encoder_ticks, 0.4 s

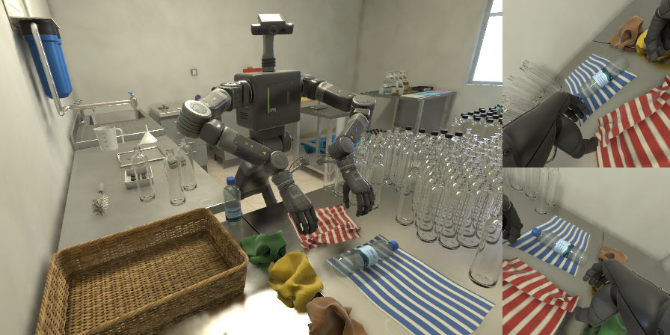R joints 84 55 -117 105 26 -44 102, 505 -259 93, 10 16 -98, 98 -20 7, 52, tips 14 13 124, 21 80 125, 4 81 125, -13 81 122, -28 83 109. L joints 76 8 -104 77 39 -56 77, 542 -62 93, 4 -1 -100, -97 24 -4, 45, tips 15 -17 124, 21 -77 125, 4 -77 125, -13 -77 122, -28 -79 109. Torso joints 362. Base. Camera 1023 -813 604, -77 52 -38, 57 82 -4
3001,2675,715,3241,2342,1544,3203,52,14,13,124,21,80,125,4,81,125,-13,81,122,-28,83,109,2918,2136,870,2920,2493,1405,2922,45,15,-17,124,21,-77,125,4,-77,125,-13,-77,122,-28,-79,109,362,0,0,2048

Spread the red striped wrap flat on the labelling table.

3003,2675,716,3255,2347,1525,3205,52,15,13,124,21,80,125,4,81,125,-13,81,122,-28,83,109,2946,2153,889,2961,2528,1371,2909,46,15,-17,124,21,-78,125,4,-78,125,-13,-77,122,-28,-80,109,363,0,0,2048
